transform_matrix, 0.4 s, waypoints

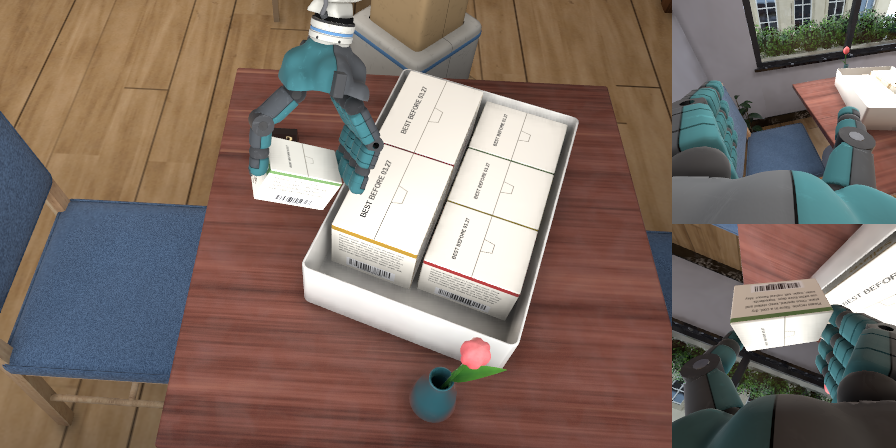R 392 -688 257, 26 -47 -85, 51 81 -29, 113, tips 0 -72 181, 43 67 183, 14 67 183, -14 67 183, -43 67 183. L 685 199 286, 55 -83 -10, -83 -55 -8, 156, tips 0 97 180, 43 -93 183, 14 -93 183, -14 -93 183, -43 -93 183. Camera 843 -1042 952, -41 38 -83, 66 75 1
right matrix: -0.820 0.511 0.256 0.392 0.357 0.808 -0.469 -0.688 -0.447 -0.293 -0.845 0.257; gripper: 0.113; thumb: 0.000 -0.072 0.181; index: 0.043 0.067 0.183; middle: 0.014 0.067 0.183; ring: -0.014 0.067 0.183; little: -0.043 0.067 0.183
left matrix: -0.011 -0.832 0.554 0.685 -0.129 -0.549 -0.826 0.199 0.992 -0.080 -0.102 0.286; gripper: 0.156; thumb: 0.000 0.097 0.180; index: 0.043 -0.093 0.183; middle: 0.014 -0.093 0.183; ring: -0.014 -0.093 0.183; little: -0.043 -0.093 0.183

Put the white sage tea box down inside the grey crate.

right matrix: -0.565 0.756 0.330 0.537 0.642 0.655 -0.400 -0.651 -0.518 -0.014 -0.855 0.248; gripper: 0.098; thumb: 0.000 -0.063 0.181; index: 0.043 0.063 0.184; middle: 0.014 0.062 0.184; ring: -0.014 0.063 0.184; little: -0.043 0.063 0.184
left matrix: -0.011 -0.832 0.554 0.686 -0.127 -0.548 -0.826 0.201 0.992 -0.080 -0.100 0.285
